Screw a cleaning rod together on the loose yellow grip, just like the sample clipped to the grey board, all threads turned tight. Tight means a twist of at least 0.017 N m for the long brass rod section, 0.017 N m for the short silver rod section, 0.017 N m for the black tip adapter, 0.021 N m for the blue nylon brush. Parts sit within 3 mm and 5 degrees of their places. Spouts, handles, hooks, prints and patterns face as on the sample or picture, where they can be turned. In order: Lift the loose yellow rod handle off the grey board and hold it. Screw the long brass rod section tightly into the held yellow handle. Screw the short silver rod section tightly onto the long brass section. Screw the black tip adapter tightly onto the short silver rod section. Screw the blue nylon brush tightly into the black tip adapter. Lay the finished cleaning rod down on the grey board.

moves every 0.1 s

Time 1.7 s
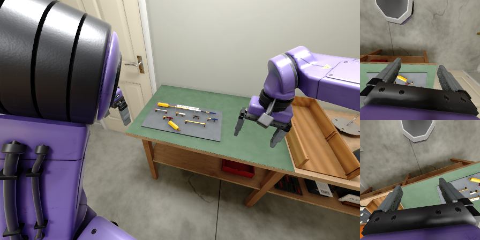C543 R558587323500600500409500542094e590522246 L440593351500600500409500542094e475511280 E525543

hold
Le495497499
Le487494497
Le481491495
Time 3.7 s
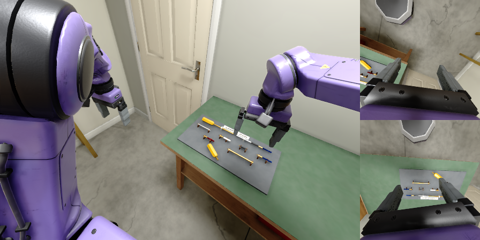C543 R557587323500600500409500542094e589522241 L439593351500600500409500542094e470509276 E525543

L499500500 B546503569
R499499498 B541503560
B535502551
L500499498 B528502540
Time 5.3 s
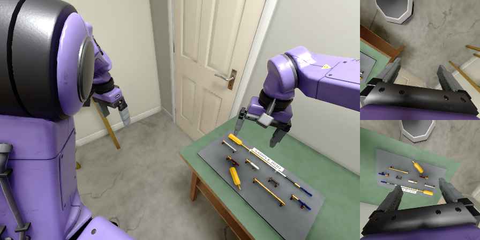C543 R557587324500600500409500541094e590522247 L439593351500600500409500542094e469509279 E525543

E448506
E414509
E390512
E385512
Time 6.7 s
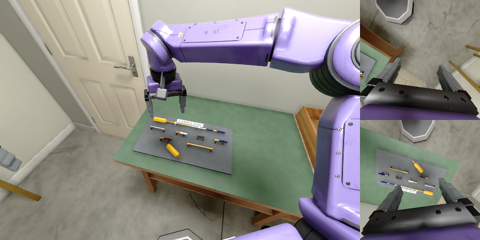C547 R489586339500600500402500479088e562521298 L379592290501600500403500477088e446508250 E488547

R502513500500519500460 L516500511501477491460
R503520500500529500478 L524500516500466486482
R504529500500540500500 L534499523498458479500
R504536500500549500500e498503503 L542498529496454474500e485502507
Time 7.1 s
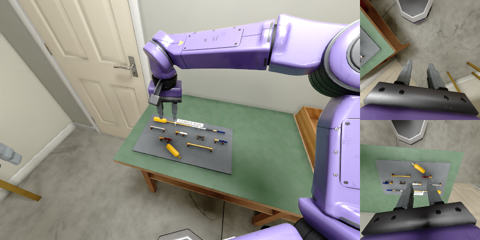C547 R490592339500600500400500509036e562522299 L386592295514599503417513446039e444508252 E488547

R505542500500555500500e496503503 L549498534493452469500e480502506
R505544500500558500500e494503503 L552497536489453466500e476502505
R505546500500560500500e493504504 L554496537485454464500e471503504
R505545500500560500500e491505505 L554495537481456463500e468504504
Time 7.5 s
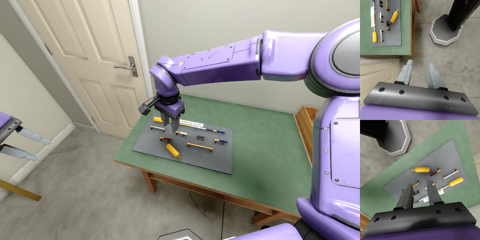C547 R492606339500600500427500568036e560523300 L402591306546588509466527410039e437509254 E488547

R506546500501560500500e489505505 L554495537478459462500e466506505
R506546500501560500500e487506505 L554494537474462461500e465508506
R506546500501560500500e485506505 L553493537471465460500e464511508
R505545500500560500500e482508505 L552492537468469460500e464515510
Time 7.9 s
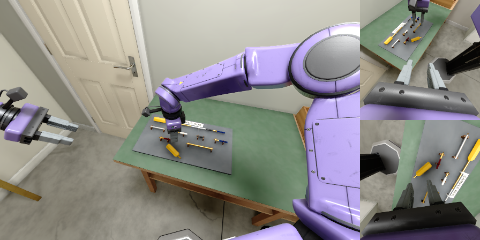C547 R494622339500600500488500599036e556525302 L421590319575564515518502402039e426511256 E488547

R504544500500559500500e480508505 L550492536465473460500e464519512
R503543499500557501500e478509504 L547491534463477459500e464522514
R502538500501550500500 L542491531462481460500e464525515
R502534499501541500500 L536491527463486461500e466527515
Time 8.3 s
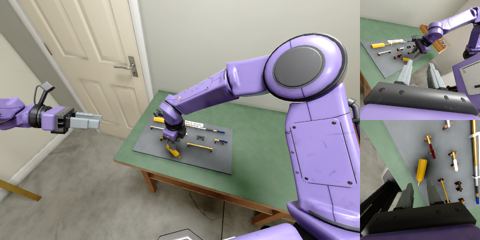C547 R495637339500600500552500585036e548528303 L437587331593532519534450420039e415518260 E488547

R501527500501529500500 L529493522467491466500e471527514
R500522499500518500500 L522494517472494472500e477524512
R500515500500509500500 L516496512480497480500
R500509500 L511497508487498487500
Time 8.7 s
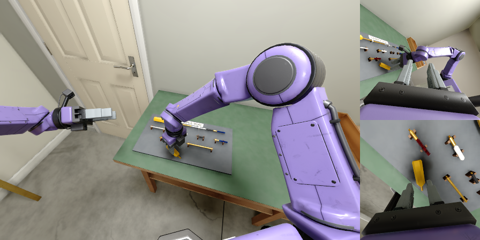C547 R495645339500600500573500568036e544531304 L445585337598505521516417446039e406526264 E488547

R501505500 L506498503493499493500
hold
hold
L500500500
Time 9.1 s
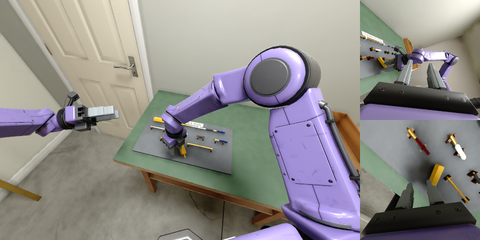C547 R495647339500600500574500568036e543532305 L447584338598500522511413451039e405528265 E488547

hold
hold
R509498503500515500500
R519497506500530500500
R526496509500540500500
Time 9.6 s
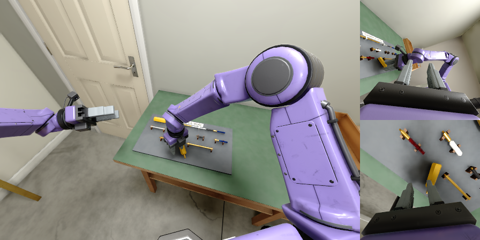C547 R498646340500600500582500557036e544531304 L446584338598500522511413451039e405528265 E488547

R525496508500539500500e513494498
R517497506500527500500e512497500
hold
hold
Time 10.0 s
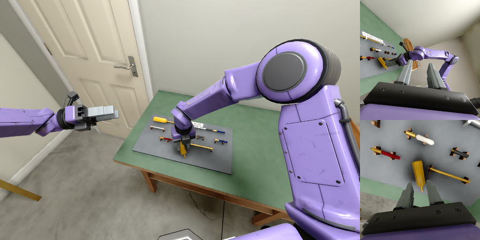C547 R504645342500600500597500525036e548529304 L446584338598500522511413451039e404528265 E488547

R501500499500501500500
R500500499
hold
hold
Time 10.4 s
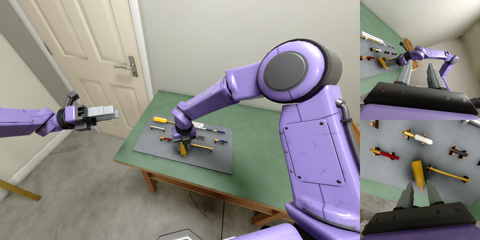C547 R504645342500600500597500524036e548529304 L446584338598500522511413451039e405528265 E488547

R500508501
R500516501
R500523501
R500524501
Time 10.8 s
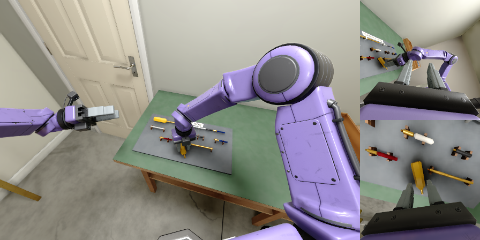C547 R504649343500600500597500524036e547532306 L446584338598500522511413451039e405528265 E488547

R500520501
R501514500
R501508500
hold
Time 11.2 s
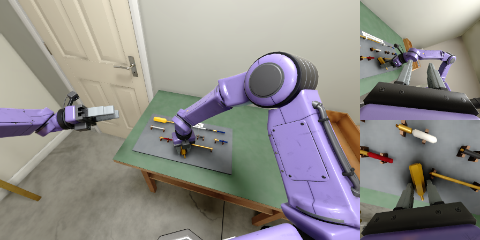C547 R504655343500600500597500524036e546535308 L446584338598500522511413451039e405528265 E488547

R500501500
hold
hold
R500499500500500500465
hold
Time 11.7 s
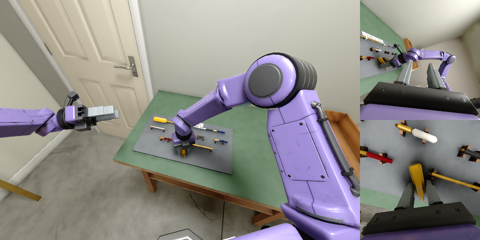C547 R504655343500600500597500524026e545536308 L446584338598500522511413451039e405528265 E488547

hold
hold
R500500500
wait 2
R500494500 L501501500
R500487500 L502503500499500499500
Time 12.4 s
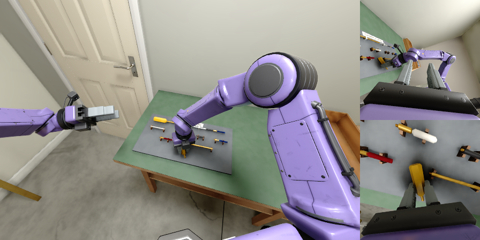C547 R504654343500600500597500524025e546536308 L447584338598500522511413451039e405528265 E488547

R499473500500499500500e505483490 L503507500497500499500
R497461499501496500500 L505511501496500499500
R489449500503487500500 L506514501496500499500
R479443501506475500500 L507517501496500499500
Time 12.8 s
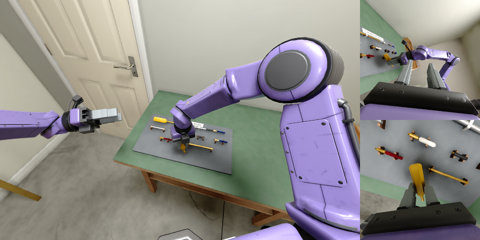C547 R502641343500600502595500532025e548529304 L448588339598500521510411455039e405530267 E488547

R470442502509461499500 L507518501496500499500
R463443503511451498500e501481481 L507519501495500499500e505509511
R459445504512445496500e497484482 L507519502495500499500
R458446504513443495500e495486484 L507519502495500500500
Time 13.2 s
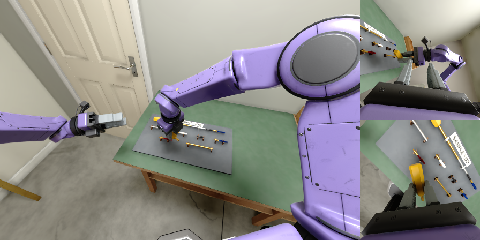C547 R490622344498599514563490577025e549521297 L451595339598500521508409460039e406533270 E488547

R459448503514443493500 L507517502496500500500
R460452503515444491500 L507516501496500499500
R464461502515449490500 L506514501496500499500
R468472501513456490500 L504512500496500499500
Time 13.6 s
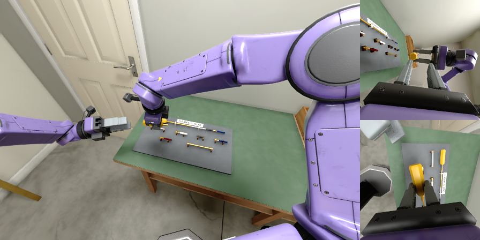C547 R477606345494596529503472596025e547518293 L453600340598500521507407464039e406536274 E488547

R475484499509469492500 L503509501
R482493498505481495500 L502506500498500500500
R490498499
R496500499501497499500
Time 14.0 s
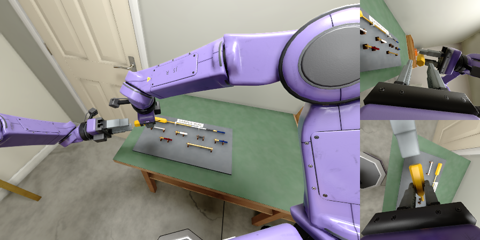C547 R471604344493594533480466592025e544518292 L453602340598500521507406467039e407538275 E488547

hold
R500500499
hold
hold
L510500503500499500500
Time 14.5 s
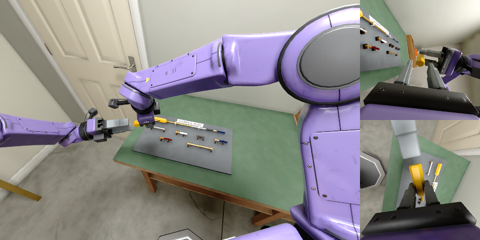C547 R471604344493594534480466592025e544518292 L453602340598500521507406467039e406538275 E488547

L520499505
L530499506e515498507
Re499499497 L533499506e517498508
L528500505e515499507
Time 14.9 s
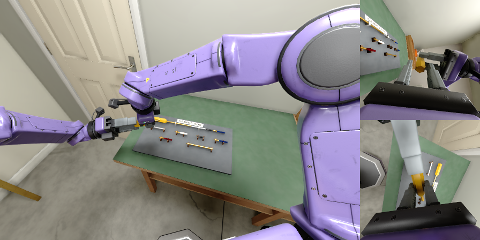C547 R471604344493594533480466592025e544518292 L461602342598500522507406467039e410537276 E488547

L520500504e511500505
L510500502e506500503
hold
hold
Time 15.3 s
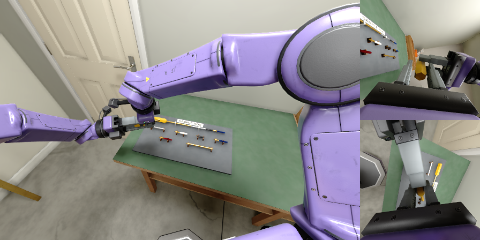C547 R471604344493594533480466592025e543518291 L467602343598500522507406467039e413537278 E488547

hold
L500500500500500500461
hold
hold
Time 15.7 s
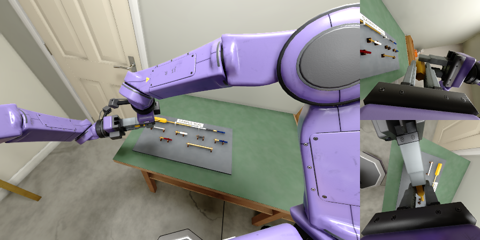C547 R471604344493594533480466592025e543518291 L467602343598500522507406467022e413537278 E488547

hold
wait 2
R500499500500500500514
hold
hold
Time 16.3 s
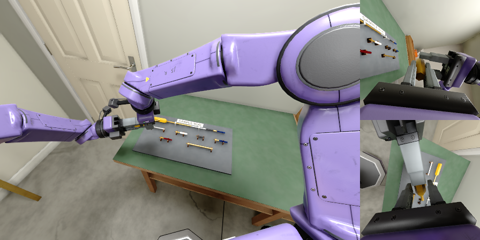C547 R471604344493594533480466592039e543518291 L466602343598500522507406467022e413537278 E488547

hold
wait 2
R505500501 L495499498
R511500502 L488500497
R521502504 L477500495
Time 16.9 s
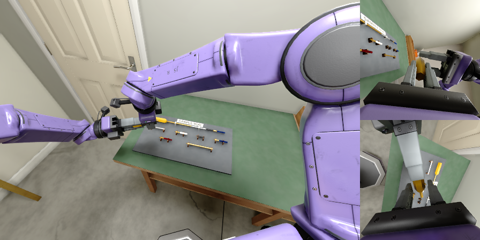C547 R473604345493594533480466592039e544518291 L464602342598500522507406467022e412537277 E488547

R531505505500500502500 L469500493e485502493
R543513507499501506500 L462498492497500499500e482502491
R552523506498503512500 L460495492493500498500e481501489
R561533506496506519500e567505507 L463488493490500498500e481498487
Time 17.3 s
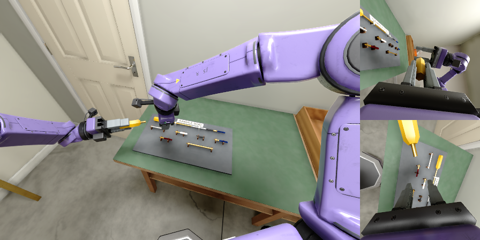C547 R487609347486593533485465593039e557517293 L452601340598500522506405471022e407537274 E488547

R565539505494509526500e580515507 L468482495489501498500e484494485
R568541503491510531500e594531507 L478474498489501497500e489490485
R567543502489510533500 L487470501489500497500
R564546502487510533500 L494468503489500497500
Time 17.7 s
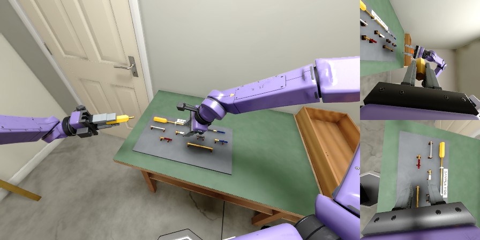C547 R510622349457586526506474596039e587525295 L444593339598500522503401484022e402534269 E488547

R557549502486509532500 L498470504489500498500
R540552501485509527500 L499476503489500498500
R522550500486509522500 L499483502489500498500
R509541500489508514500 L499491501489500497500
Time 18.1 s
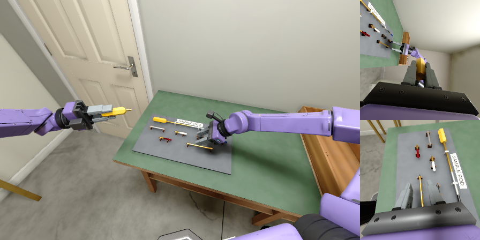C547 R521640349434573518521495598039e613556293 L443585340598501522501400497022e401531265 E488547

R502529500494506508500 L498496501490500497500
R500515500 L498499500493500498500
R500506500
hold
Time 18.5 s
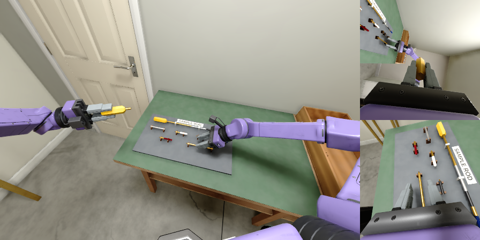C547 R522645349431571518525500597039e616563294 L443584340598500522499400505022e401531265 E488547

hold
hold
L500500500
hold
R500501500499500500485
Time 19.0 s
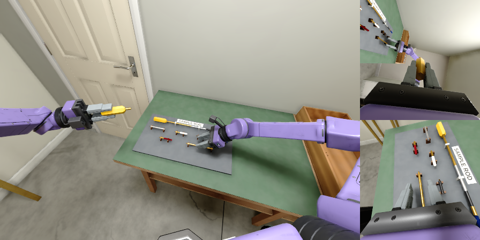C547 R522645349431571518525500597039e616563294 L443584340598500522499400505022e401531265 E488547

R500506500
R499511500
R499516500
R499517500
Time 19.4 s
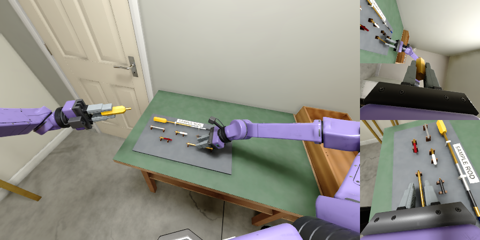C547 R522648349431571517525501597024e615564295 L443584340598500522499400505022e401531265 E488547

R499515500
R500510500
R500506500
hold
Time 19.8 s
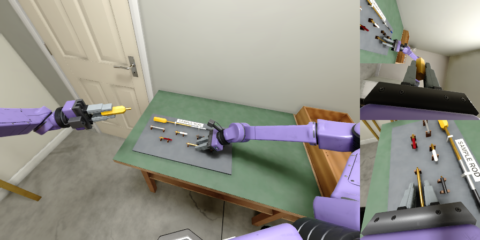C547 R522652349431571517525501597024e614567296 L443584340598500522499400505022e401530265 E488547

hold
hold
R500499500501500500476
hold
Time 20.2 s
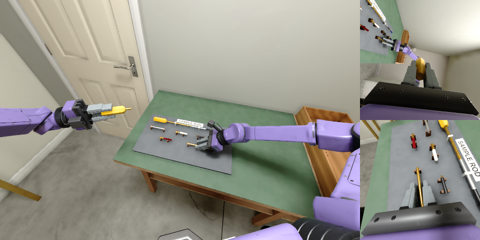C547 R522652349431571518525500597007e614567296 L443584340598500522499400505022e401531265 E488547

hold
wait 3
R500494500
R500486500
R499471500e503482493
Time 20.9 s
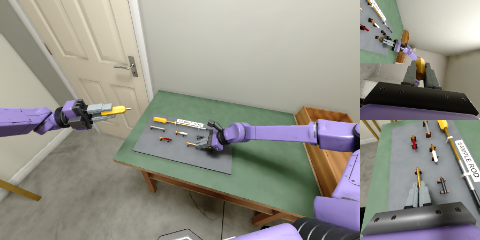C547 R522651349431571518525500597006e615566296 L443584340598500522499400505022e401531265 E488547

R496457499500499500500
R485444499501497499500
R473436500502495499500
R461432500505491499500
